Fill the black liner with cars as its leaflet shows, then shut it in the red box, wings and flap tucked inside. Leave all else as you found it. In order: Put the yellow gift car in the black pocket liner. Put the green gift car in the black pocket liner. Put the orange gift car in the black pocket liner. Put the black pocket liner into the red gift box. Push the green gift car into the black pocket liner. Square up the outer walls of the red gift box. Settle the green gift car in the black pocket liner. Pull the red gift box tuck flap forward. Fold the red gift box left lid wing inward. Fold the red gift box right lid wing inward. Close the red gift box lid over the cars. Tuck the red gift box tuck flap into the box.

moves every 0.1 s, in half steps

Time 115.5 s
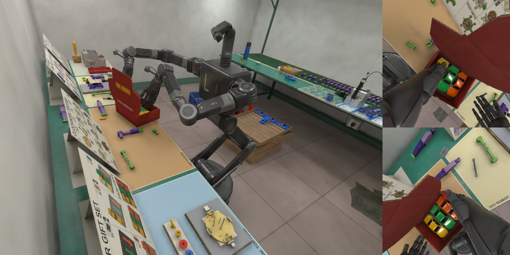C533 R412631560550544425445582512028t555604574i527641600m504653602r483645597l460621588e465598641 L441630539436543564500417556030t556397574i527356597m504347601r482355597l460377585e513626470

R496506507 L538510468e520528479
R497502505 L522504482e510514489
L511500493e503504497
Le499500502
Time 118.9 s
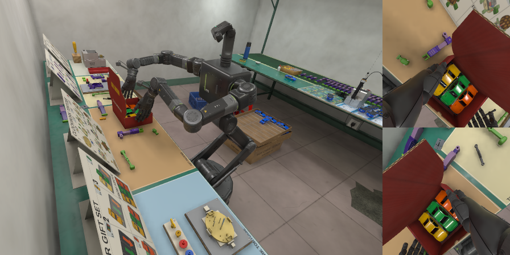C533 R415645548535545418446581522031t555604574i527645593m504656599r482647595l459623582e465601641 L433646524438545564499418557029t556397574i527357597m504347602r482355597l460377585e518626458

R501498485498506499500i500499503m501496505r501497504 L485494487
R503498487497504497500m501497504r501496504l501499502 L487494491
R503498489i500498503m501497504l500499502 L493496496
Rm501496504 L498496500
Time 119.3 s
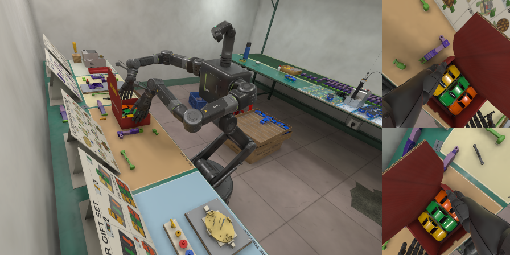C533 R414646547532546417448582524030t555604574i527644595m504654601r482645597l460623584e464601640 L431646521438545565500418557029t556397574i527358598m504347602r482355597l460377585e518625457

R504496499i500498503m501497503 L503494497m500501502
R502496508496498499500r501497503 L506494490e505512497
R502496508i500498503 L506496490i500504504e506514499
R501496504m500498502r500498502 L505498495500502502500m500499499
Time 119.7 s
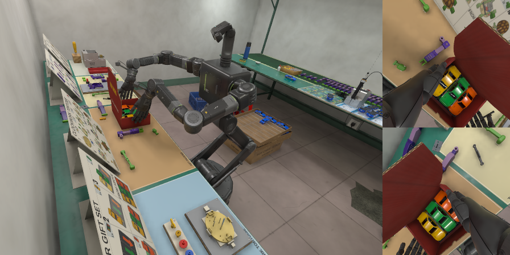C533 R413646548533544417448582523029t555604574i527643597m505653603r483643599l460622585e465601641 L431646520438544565501418557027t556397574i527361601m504348604r482355597l460377585e519627456

Ri500500501 L503496497i500501501m500499498
Rm499499501r499500500 Li501500500m500499498
Ri500501499m499500500 Li500499500
Ri500502498 Li500498499
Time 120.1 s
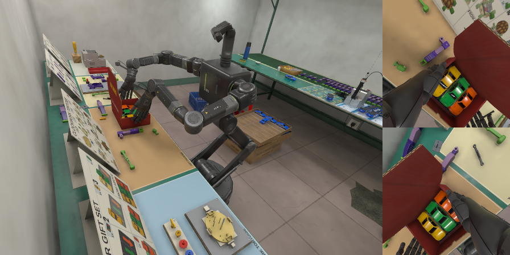C533 R413645548533544417448582523029t555604574i527643598m505652603r482643599l460622585e465601641 L431646520439544566501418557028t556397574i527360601m504347602r482355597l460377585e519627456

Ri500502497m499500500r500502499 Li500497497
R501486504500504500500m499500499r500502498 L500496498500502500500i500497496
R498472509500506500500i500499500 L497494497500504500500
R498454509i500499501m500501499 L498494499500504502500
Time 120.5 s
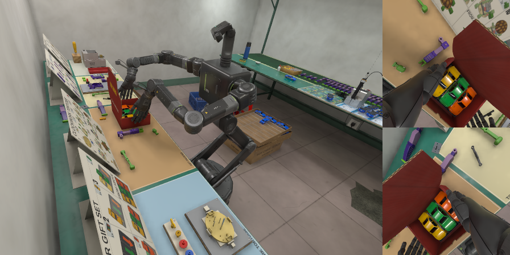C533 R412643549531544416448582524029t555604574i527644596m504652603r482643600l460622585e465600641 L431645519440544566502418557030t556397574i527357597m504347602r482355597l460377585e519626456

R502442501r500499500
R507442488498500499500r500499500 L502498500500502500500
R512452472495500497500r500503496e492488492
R519470452490500494500
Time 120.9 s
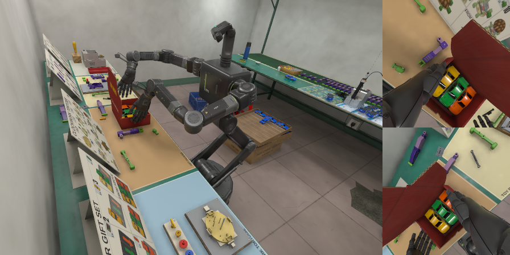C533 R413633548531543415449583523029t555604574i527644596m504653602r483639604l460622585e464598641 L430645519441544567503418557030t556397574i527357597m504347602r482355597l460377585e519626456

R526486436488500493500
R529498433486500493500
R526506438488500493500
R522528456493500496500
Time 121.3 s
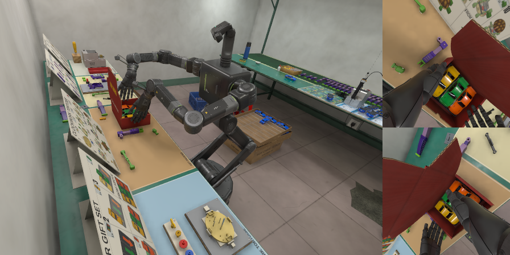C533 R418631533533532411454588515029t555604574i527644596m504653602r483641602l460622585e461599636 L430645519441544567503418557030t556397574i527357597m504347602r482355597l460377585e519626456

R515546476
R508548490 L502498501
R505542495 L500498502
R507530494
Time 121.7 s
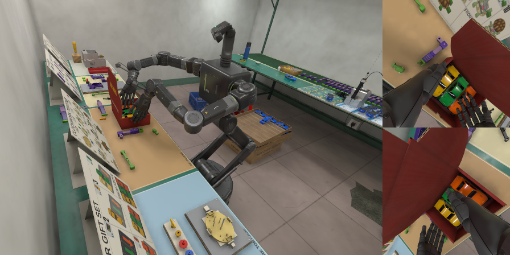C533 R420641530534531411455588514029t555604574i527644596m504653602r483641602l460622585e460602635 L430645520441544567503418557030t556397574i527357597m504347602r482355597l460377585e518626456

R510516489 L502496500
R511504485r499503495
R512500483
R513500485r498503496 L502498500
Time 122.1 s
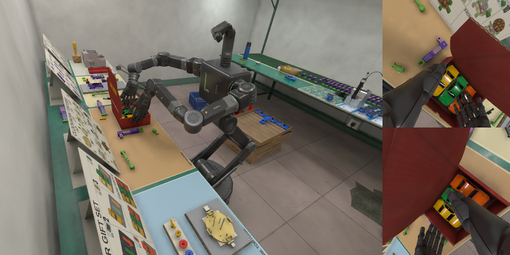C533 R421643528533532411454588515030t555604574i527644596m504654602r483644599l460622585e459603634 L430645520441544567503418557030t556397574i527357597m504347602r482355597l460377585e518626457

R511500485r498502496
Rr498502496
Rm501499501r498501496
Rr498501496
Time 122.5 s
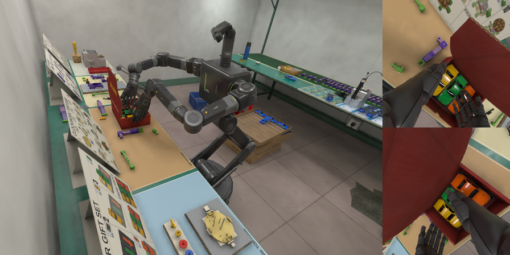C533 R422643526533533411454587515030t555604574i527644596m504654601r483646597l460622585e459603633 L430645520441544567503418557030t556397574i527357596m504347602r482355597l460377585e518626457

Rr498499499
Rm500498502r499498500
R505500497m500498503r500498503
R505498497r500499502
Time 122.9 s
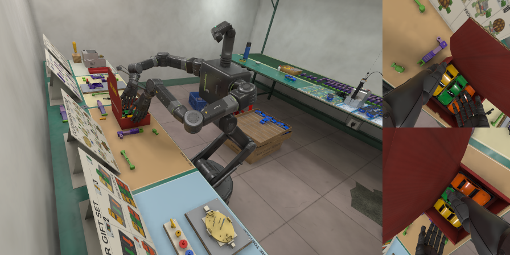C533 R422643526533533411454588515030t555604574i527644596m505655600r482645596l460622585e459603633 L430645520441544567503418557030t556397574i527357596m504347602r482355597l460377585e518626457

R502494501m500497504 L505494495
R500486508m499498503r500499502 L508486490500498502500
R499466515r501499502 L510464489
R501446520r501500501 L509444494
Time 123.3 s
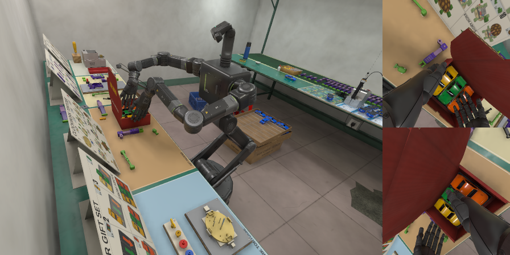C533 R422639528533532411455588514029t555604574i527644596m504653603r482644598l460622585e460602634 L431640518440543567503418557030t556397574i527357597m504347602r482355597l460377585e519625455

R497432538502500501500m500500499r500501500e516474523 L503428505505500503500
R494430551508498506500 L497426521508502506500e483464508
R499432554510490514500m500500499 L495436538501508512500e481450507
R511444547511478522500m500499500 L498456550488518517500e481438505
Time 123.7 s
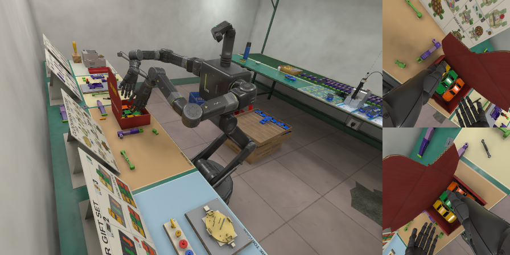C533 R421625539535539415448584517028t555604574i527644596m504650607r482645597l460622585e463597639 L430627524440539570511418556030t556397574i527357597m504347602r482355597l460377585e516617456

R524452538512464532500m500499500 L505476556470528522500e480420503
R534464531514454540500m500504495 L513494552456534523500e483406504
R534468531513450544500m500506493 L517504545448536525500e486402512
R533470533513450546500 L517508537446536525500e488424519
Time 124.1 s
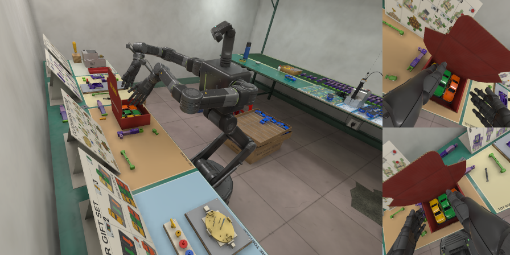C533 R427618547546559433422563502028t555604574i527644596m504650607r482645598l460622585e467595643 L432626535450552569540444572030t556397574i527357597m504347602r482355597l460377585e512598457

R526474539513450544500 L518514531448536523500e490454525
R520476540513450544500m500499500 L515516527448538523500e491472523
R515474544513448544500 L511516520446538523500e493488520
R510476543515448544500m500504495 L511522512446536523500e493520514
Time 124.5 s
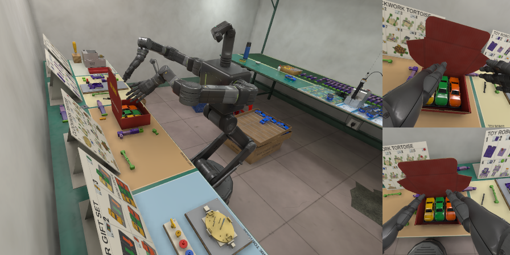C533 R431614558543579457410535474026t555604574i527644596m504647610r482645598l460622585e471594648 L435631540457570557567483572030t556397574i527357597m504347602r482355597l460377585e510591461

R503470528513450544500 L507518504448536525500e496530507
R498468509513450544500m500506493 L501520498448536525500e500536498
R493462487513450544500 L493516487448536525500e502542493
R487458472513450544500m500499500 L487516481448536525500e507548488
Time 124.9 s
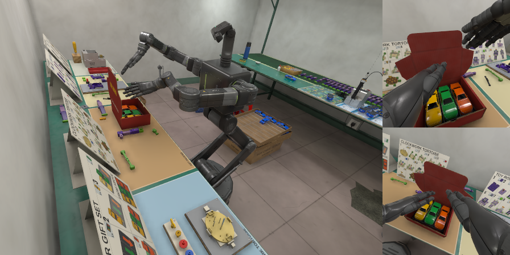C533 R429609560529593476416513447028t555604574i527644596m504651606r482645598l460622585e471593647 L435635539457580541583517554030t556397574i527357597m504347602r482355597l460377585e510599461

R479454466513450546500 L479512474448536525500e511550485
R475452463513450544500m500504495 L474508469448538525500e512534481
R469458458511456538500m500506493 L471506464448536523500e513520476
R461466450510464533500 L466500463448536525500e511498479
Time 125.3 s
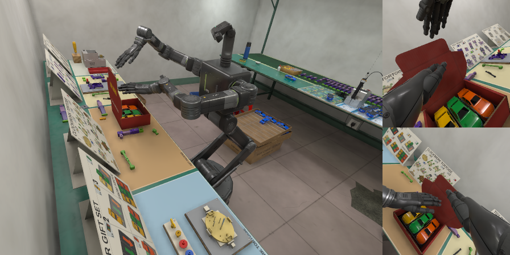C533 R422600553504600491439496421028t555604574i527644596m504650607r482645598l460622585e463590638 L429638532451584521587547517030t556397574i527357597m504347602r482355597l460377585e513606456

R450486440507480519500 L467496467456530521500
R447506433m500499500 L474494471465524517500
R455524443 L486496483482514509500
R469532458m500504495
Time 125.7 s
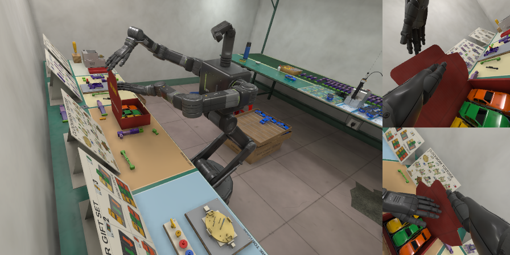C533 R410602539497600495447494415026t555604574i527644596m504647609r482645598l460622585e455589626 L422638525444582509581557487030t556397574i527357597m504347602r482355597l460377585e515602453

R487536481m500506493
R503534497 L505496503500500502500
R526522514 L504496501
R545512524
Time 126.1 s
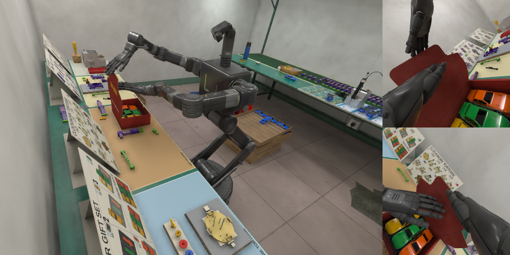C533 R411607538496600494447493416029t555604574i527645595m504651605r482645598l460622585e455592627 L422637526443582509581558487030t556397574i527357597m504347602r483355597l460377585e515602453

R555516530m500502496
R557524531i500498503 Lr499500500
R555534530500498500500i500497504m501502497 L499506496
R550542527498498500500m502502496 L497518497r497499499
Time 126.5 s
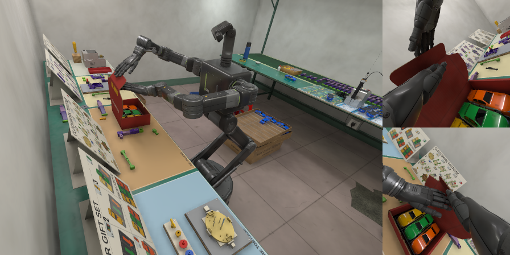C533 R423613545495600493447491416030t555604574i526646595m503652604r482645598l460622585e461594637 L423638526442581509580559487030t556397574i527357597m504347602r485354597l460377585e515603453

R543550523496500501500i501497503m502502496 L497536497
R533556517495500503500i502497503m502502495 L499550494r495501501
R523558511497498503500i502496505 L499558494r495502502e499530506
R514556505498498500500i502495506r500501499 L500556492r494502502
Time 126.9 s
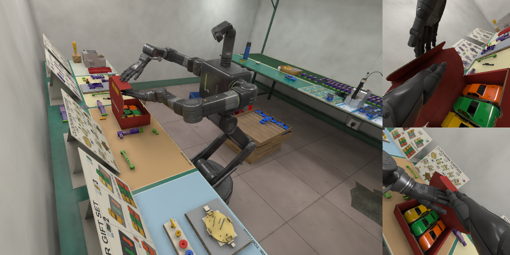C533 R428624548491599488447485417032t555604574i527645595m504657596r481647595l460622585e469596646 L423648526441581509579559486030t556397574i527357597m504347602r486352594l460377585e515610454

R504554499i501495506m502498500r501500499 L510544481r494504504
R497546497i501496504m502497502 L526526471503496495500r493505505
R503534505501498498500i500499500m501496504r501498503 L542520461501494496500r494505505
R509526520500500498500i499502497m500497505r501496504 L557518453501492496500e532508455
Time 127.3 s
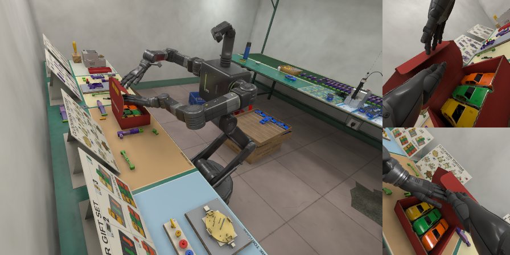C533 R428631549490599486448483416029t555604574i528640600m506655597r483648594l460622585e472597648 L429654520443582507581558489030t556397574i527357597m504347602r478357599l460377585e519615449

R512520540498502500500i499503497m499497505r501496504 L569506446501486494500r502499500e534498453
R507522556495506503500m499497505r500497503 L578490440500476492500r504498498e534490453
R489522575493512504500m498497504r499496503 L581480435502470489500r504498498e533486457
R469520592491520506500m498497504r499497503 L581476433501468487500e531484459
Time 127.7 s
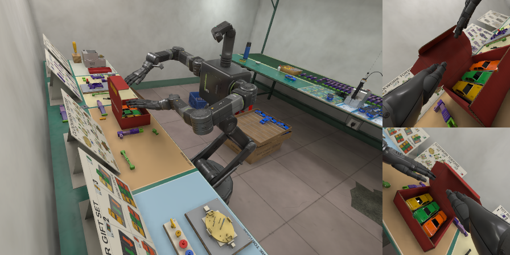C533 R426636562486597481443477421029t555604574i527643597m505652602r483643598l460622585e484595657 L446653507447585499585553504030t556397574i527357597m504347602r482356598l460377585e527614439

R458518597491524506500m499498503r499500500e571490538 L576474430499466488500e529482466
R455518595492524508500m500500502r500502499 L563474427499464488500e524482472
R449516586490524509500m500501500 L522476421502462489500e513482485
R438520575492524508500m500502498 L480480416502460491500e499484496
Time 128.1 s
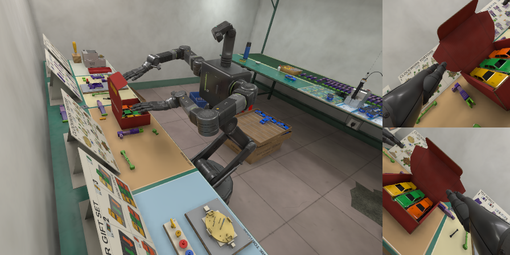C533 R417639580478595478433468432029t555604574i527643597m504652604r483645597l460622585e496593663 L456648493455588488585547524030t556397574i527357597m504347602r482355598l460377585e532610432

R409518541492524508500 L450480411502460491500e489482507
R388518505494524510500 L437482419502466493500e484484512
R376518483494524510500 L427488435e484488512
R376514472494520510500 L426494456500498498500e486492512
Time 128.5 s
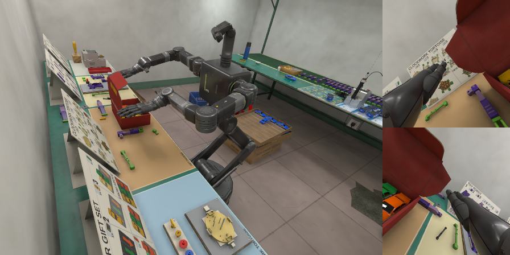C533 R391644583467592477424460449029t555604574i527643597m504653602r483645598l460622585e486596658 L441645475463591480579542544030t556397574i527357597m504347602r482355598l460377585e530607433

R393506458 L435494470500508500500e488494511
R417498446499498504500 L452494481500508502500e492494508
R440494449499492502500 L475496492
R459492458499492502500
